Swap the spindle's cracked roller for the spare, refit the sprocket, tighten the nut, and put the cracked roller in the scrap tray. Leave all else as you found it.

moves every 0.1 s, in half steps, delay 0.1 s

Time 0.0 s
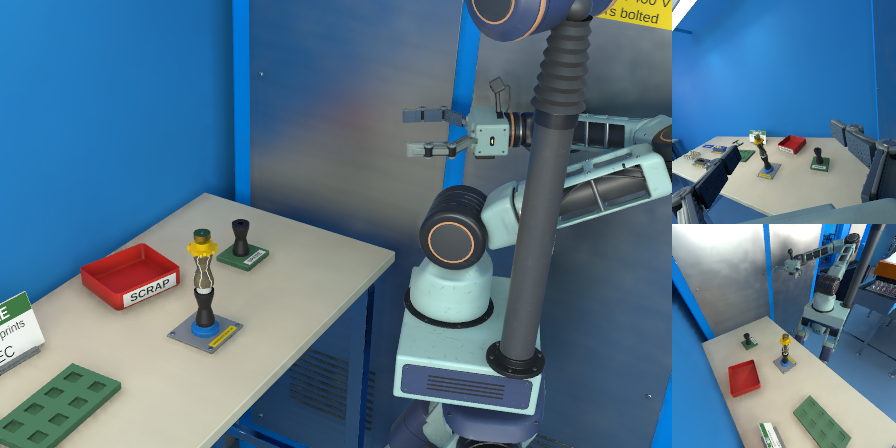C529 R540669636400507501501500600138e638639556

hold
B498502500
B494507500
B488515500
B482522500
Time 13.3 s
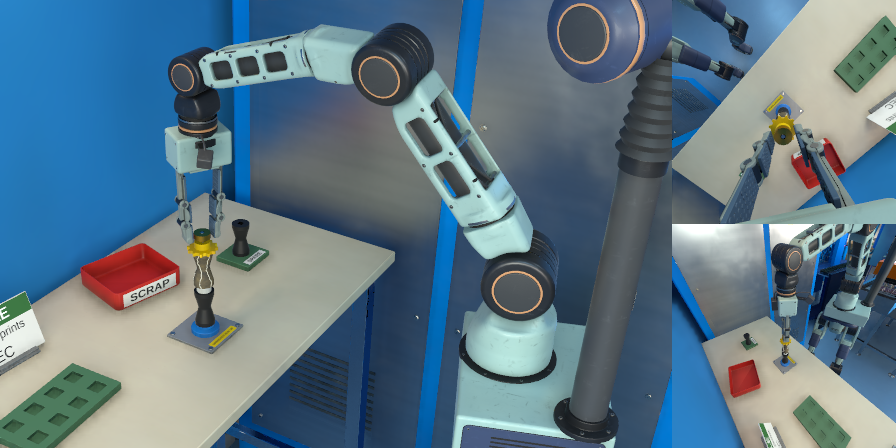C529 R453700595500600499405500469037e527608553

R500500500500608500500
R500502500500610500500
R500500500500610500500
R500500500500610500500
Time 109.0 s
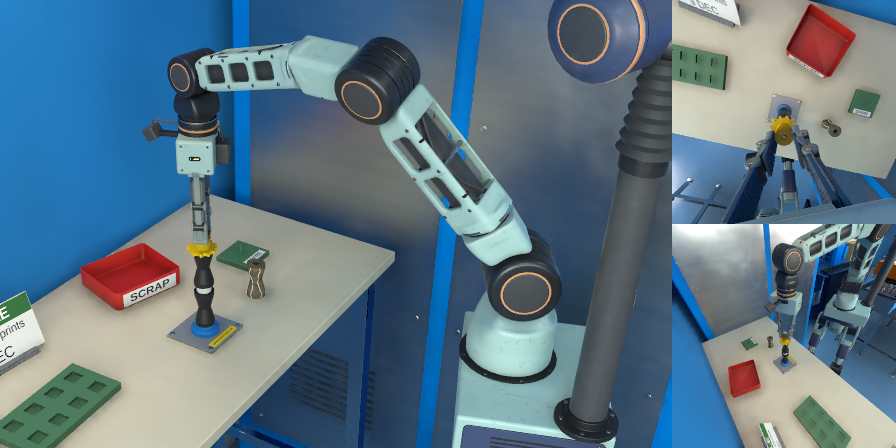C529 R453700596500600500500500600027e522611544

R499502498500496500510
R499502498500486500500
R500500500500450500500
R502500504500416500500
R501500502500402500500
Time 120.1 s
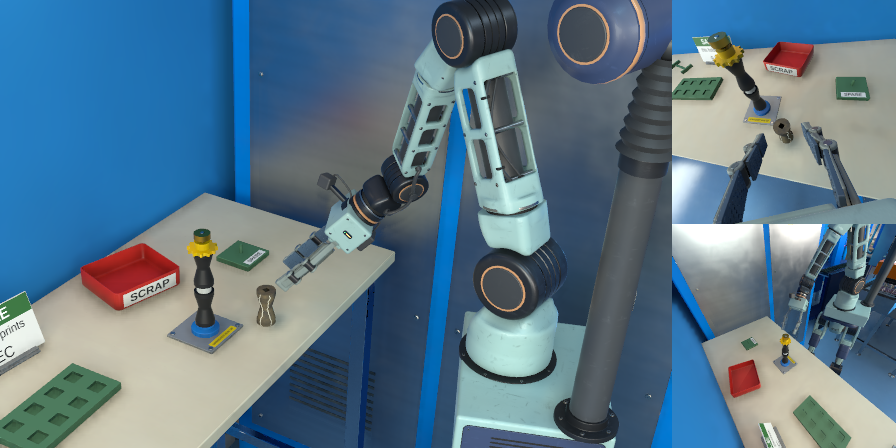C529 R492725605433574508512500599062e555597561

hold
R500500500500500500500
hold
R500500500
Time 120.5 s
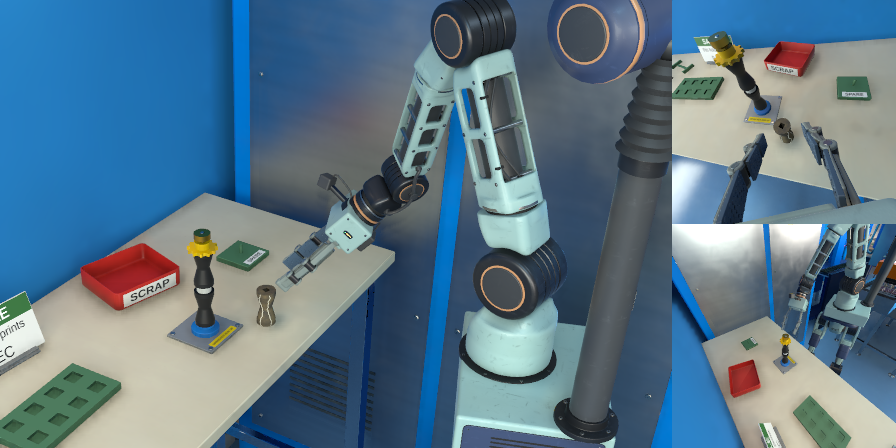C529 R492726605433573507511500599062e554597561

hold
R500504500
R495524498
R488548496500498500497
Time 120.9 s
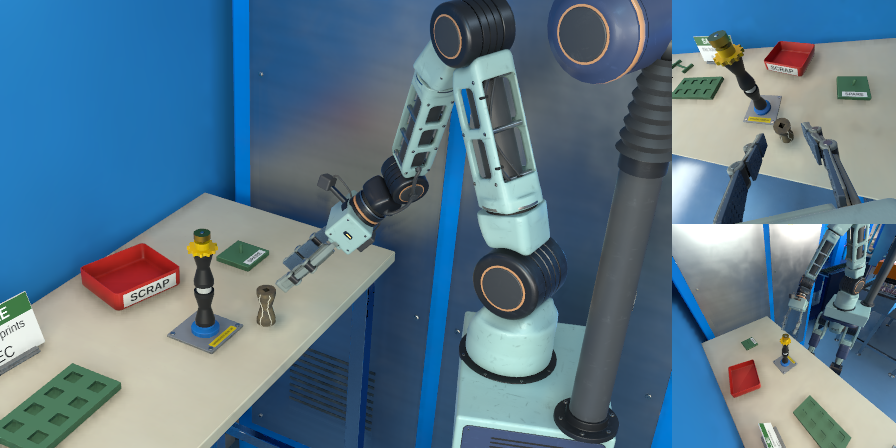C529 R492726605432573508512500599062e554597561

R478564498
R471562499500500500491
R470550501
R470538501502500499496
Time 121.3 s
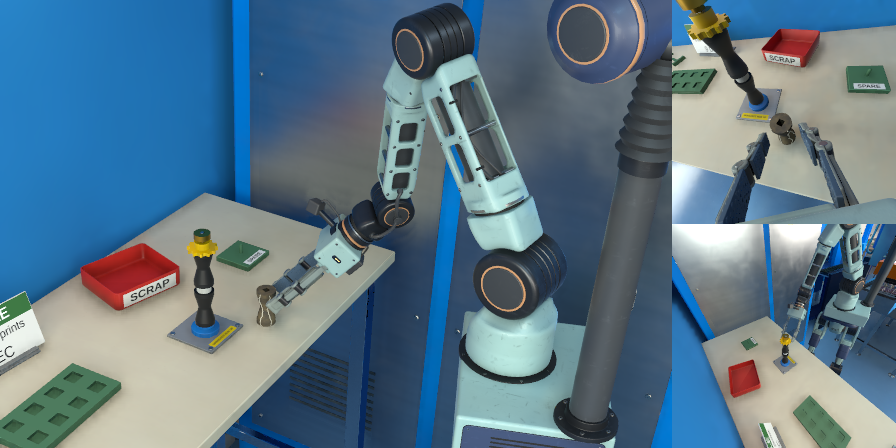C529 R486740604433574507511501599053e539606571

R473530502
R477526503
R488514503
R496504500
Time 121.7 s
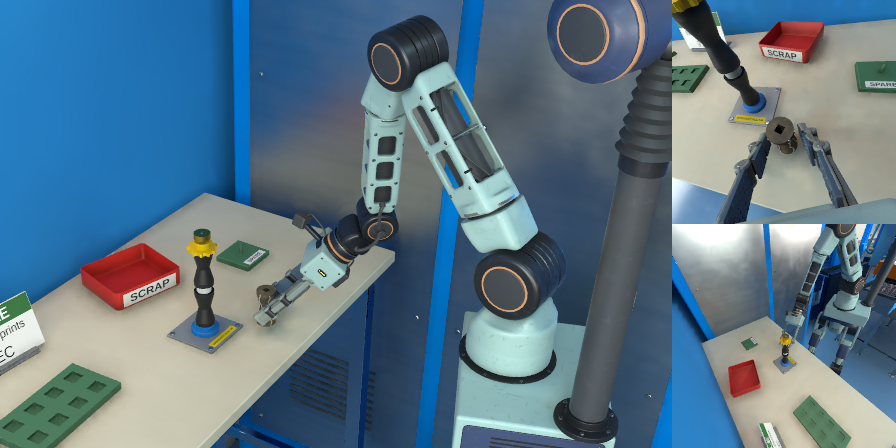C529 R481746605433574507511500599050e533611573

hold
R500498500500500500472
hold
hold
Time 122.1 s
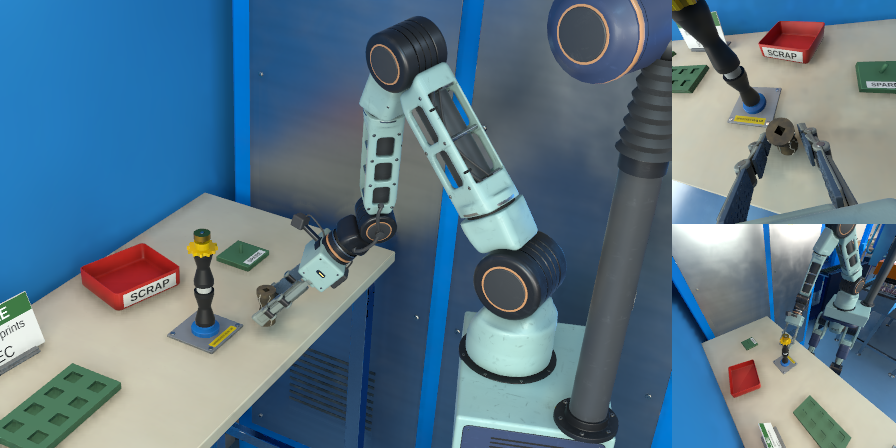C529 R481746605433574507511500599041e533611573

hold
hold
hold
hold
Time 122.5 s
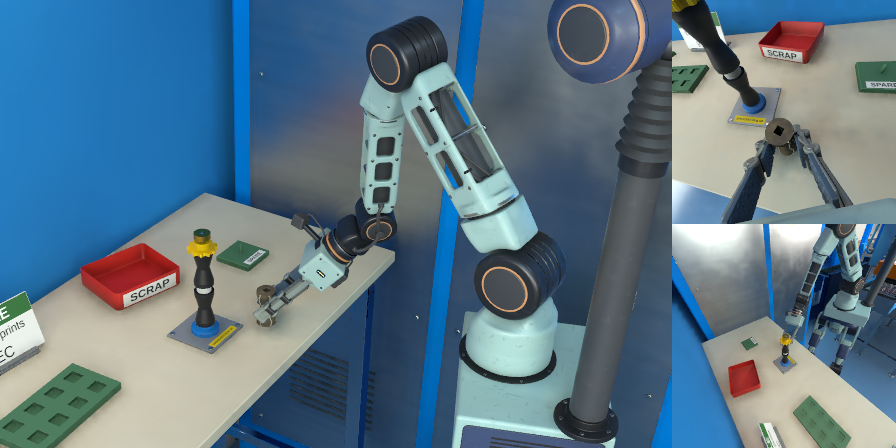C529 R481746605433574507511500599031e533611573

hold
R500482500
R498462501
R485448510
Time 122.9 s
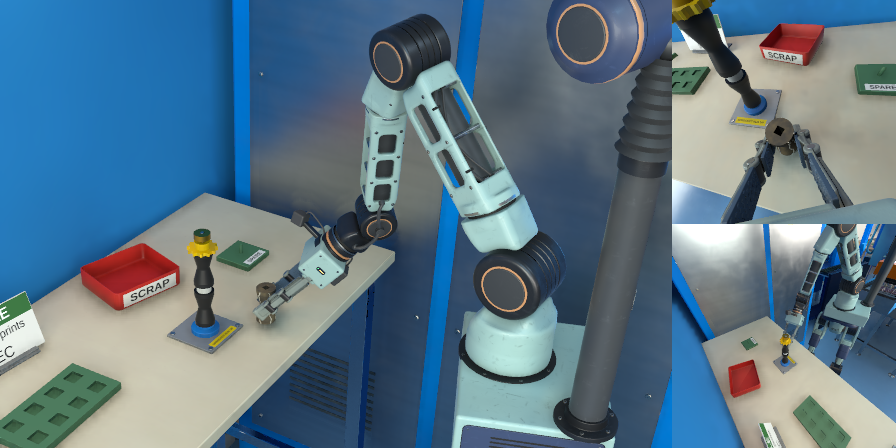C529 R481742605433574507511500599030e536608571

R467442524500498500500
R447440534500496500500
R434438540
R424440542500498500500
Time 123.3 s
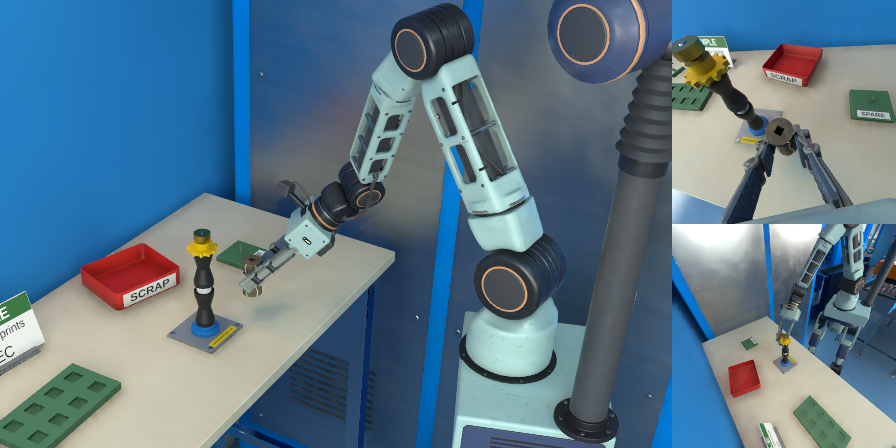C529 R470729612433574506509500600030e542603567

R420448541501496502500
R414456539
R407464538499498503500
R405474537500498500500
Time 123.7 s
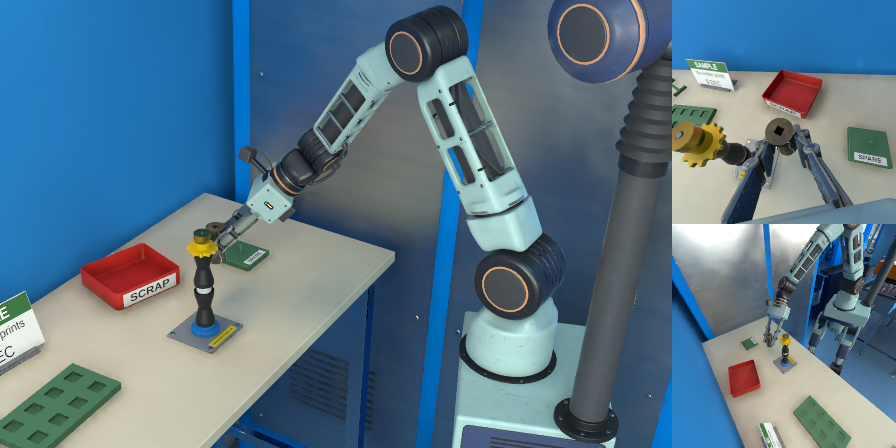C529 R451719620433574504506500600030e537606568

R402484535500498500500
R401494532501498502500
R400504530502498504500
R401520527501498502500
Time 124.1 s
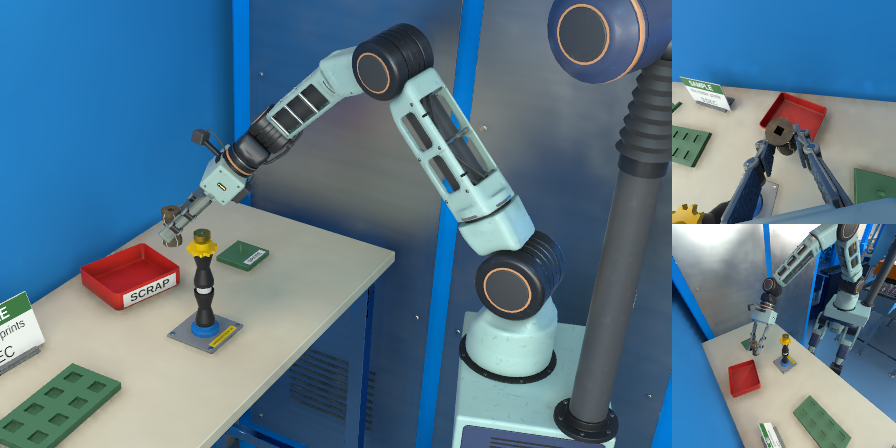C529 R430717627433574502504500600030e525616571

R407534525501498502500
R425548517501498502500
R446554511502498504500
R474546506e475540512
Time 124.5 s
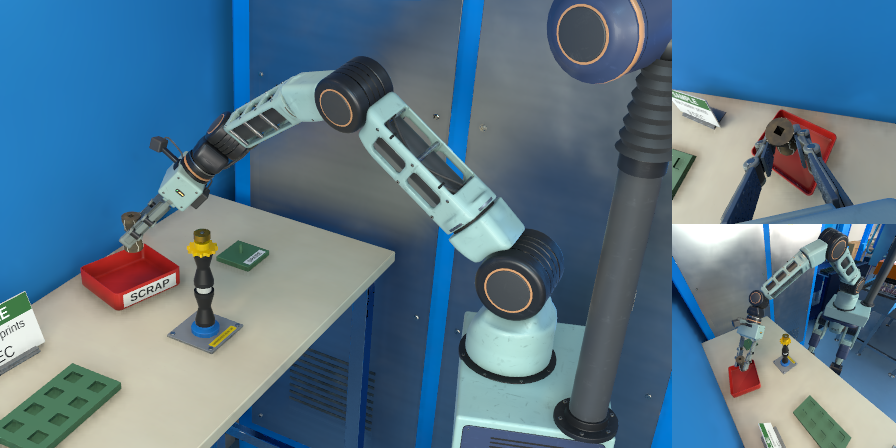C529 R413727631433574501501500600030e513631576

R494534502e487522505
R502516499e497508503
R503506501e499502503
R503502501499500498500e499500503
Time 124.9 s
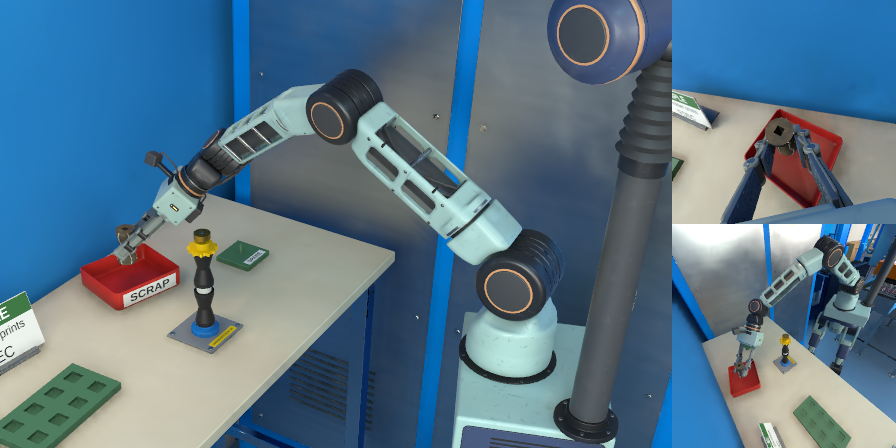C529 R412731631432573501502500600030e512634577

R500502500
hold
hold
hold
R502524499
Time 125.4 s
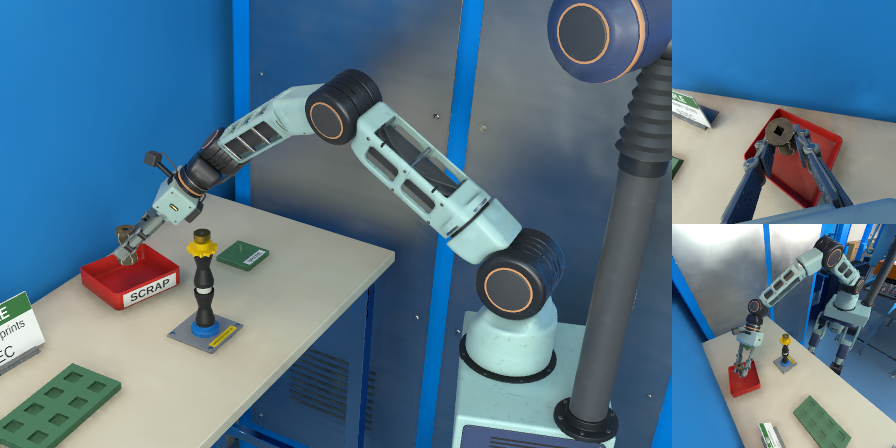C529 R412731631432574501502500600030e512634577

R502550499
R500558500
R500548500
R499526498
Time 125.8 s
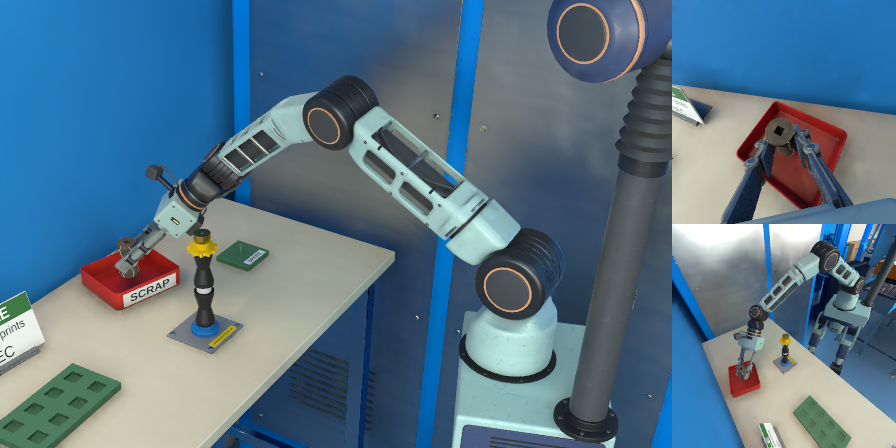C529 R412741631432574501501500600030e510639580

hold
hold
R500498500
R500500500
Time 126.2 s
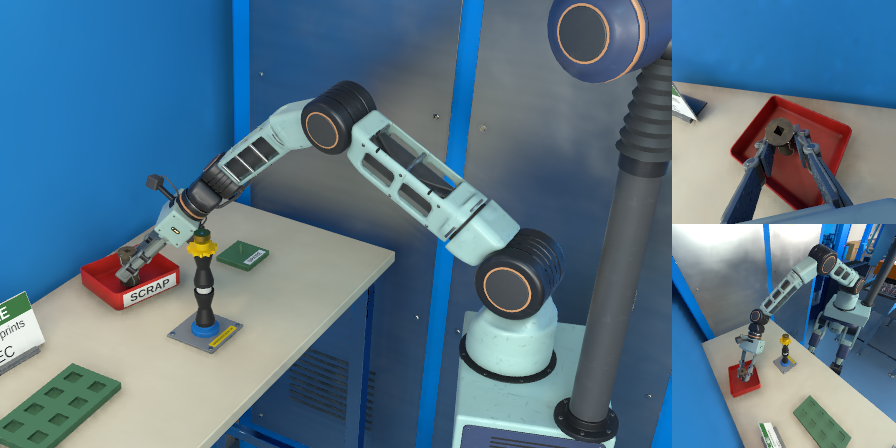C529 R412743631432574501502500600030e510640581

R500504500
R500510500
R500512500
R500510500
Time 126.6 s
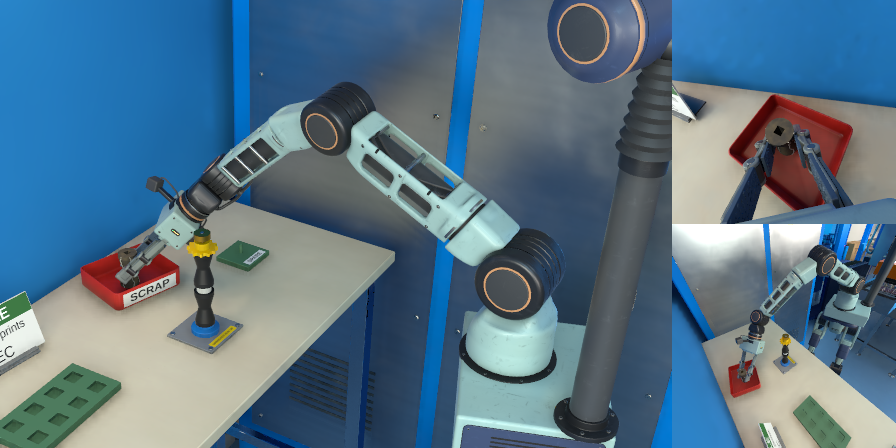C529 R412745631432574501502500600030e510641581

R500510500
R500500500
hold
hold
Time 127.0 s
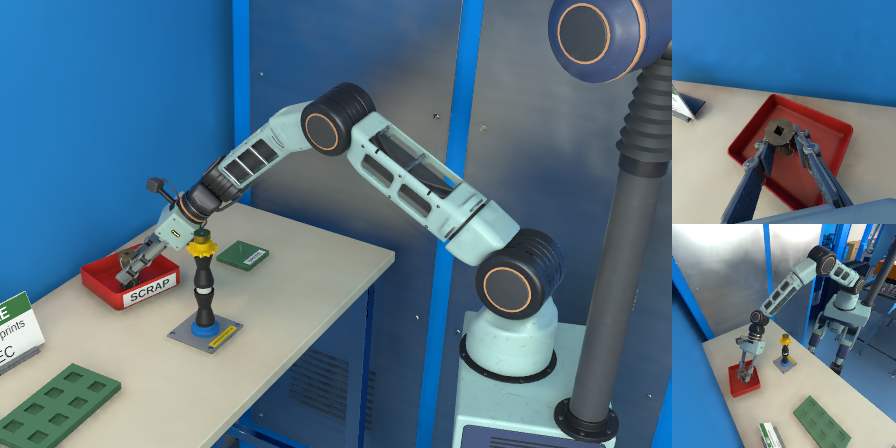C529 R412745631432574501502500600030e510641581

hold
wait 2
R500500500500500500517
hold
hold
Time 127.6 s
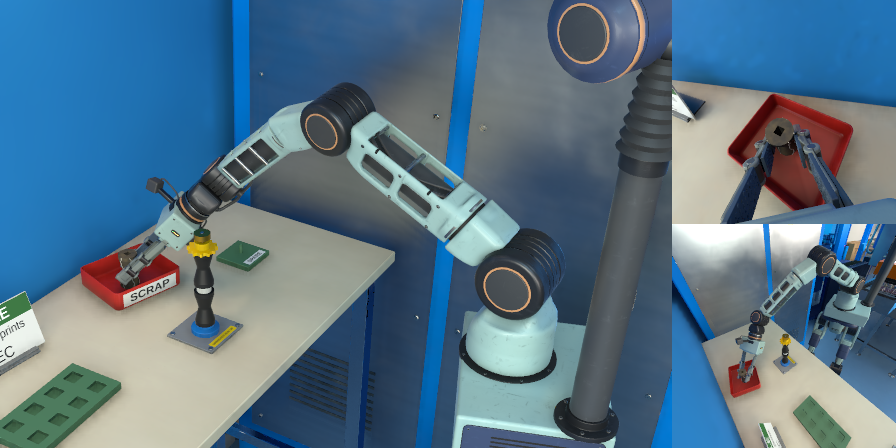C529 R412745631432574501502500600038e510641581

hold
hold
R511490500
R525474498
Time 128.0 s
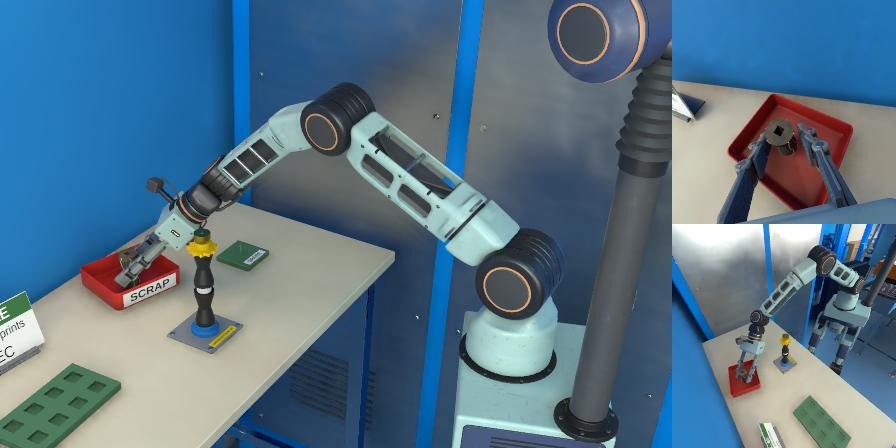C529 R413744631432574501502500600048e510640581

R536460498
R540454499500500500511
R545446499
R548434500500500500525
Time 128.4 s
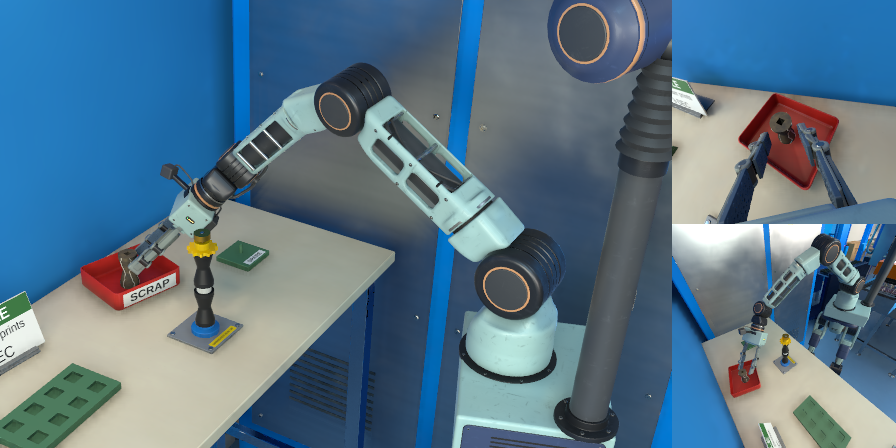C529 R422734631432573501502500600055e517629579

R549422499
R549416499499500498513
R545416499
R540416499
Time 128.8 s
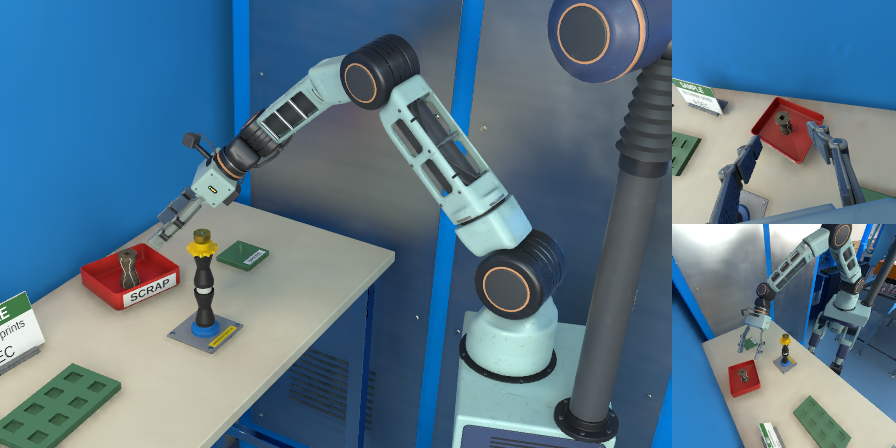C529 R432716631432573502502500600081e527616573

R532432500
R522452500
R511476500
R504492498
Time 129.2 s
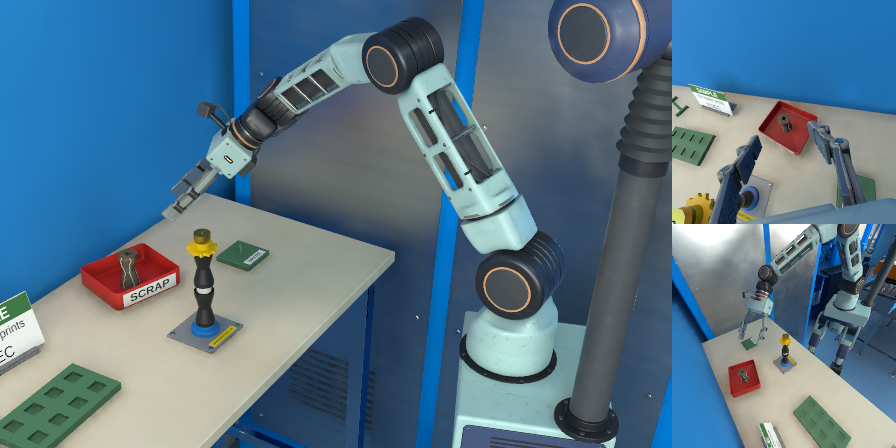C529 R437705631432574502502500600081e532610570

hold
hold
hold
hold
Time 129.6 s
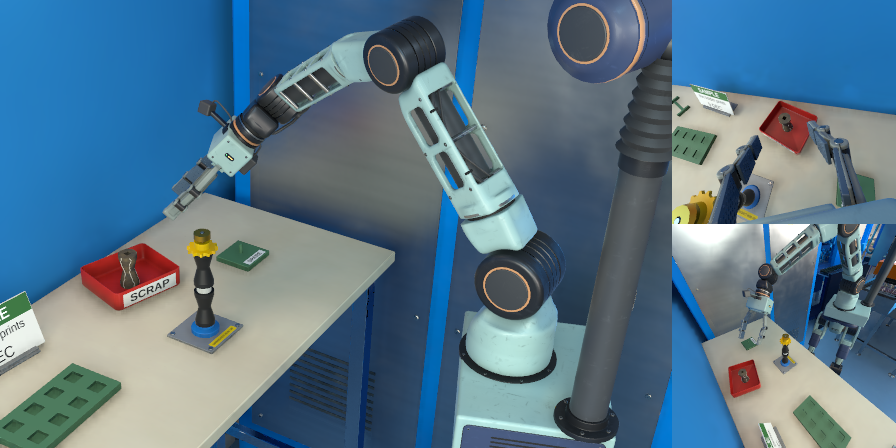C529 R438705631432574501502500600081e532610570

hold
hold
hold
hold
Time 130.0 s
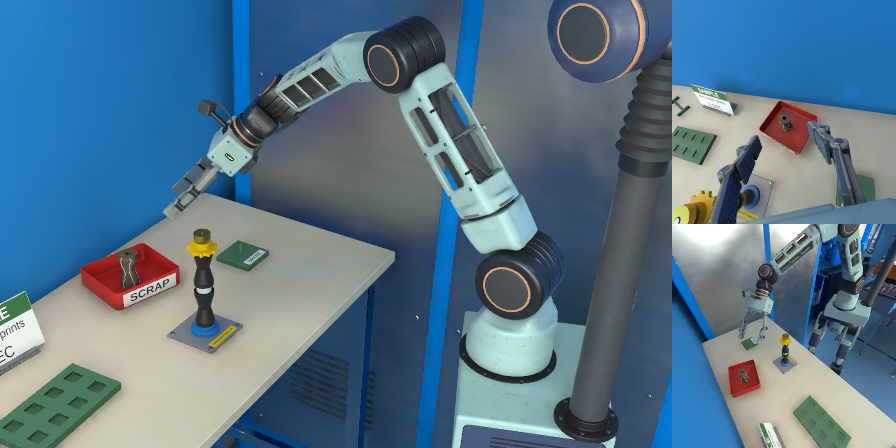C529 R438705631432574501502500600081e532610570

done
